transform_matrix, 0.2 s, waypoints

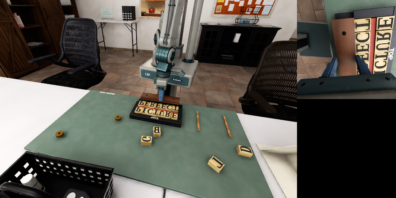R 344 94 75, 0 0 -100, 99 16 0, 48. Base. Camera 927 263 476, -75 -32 -57, -40 92 1
matrix: -0.165 0.986 -0.003 0.344 0.986 0.165 -0.002 0.094 -0.002 -0.003 -1.000 0.075; gripper: 0.048
base: 0.000 0.000 0.000

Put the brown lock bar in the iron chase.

matrix: -0.164 0.986 -0.002 0.345 0.986 0.164 -0.002 0.094 -0.002 -0.003 -1.000 0.071; gripper: 0.038
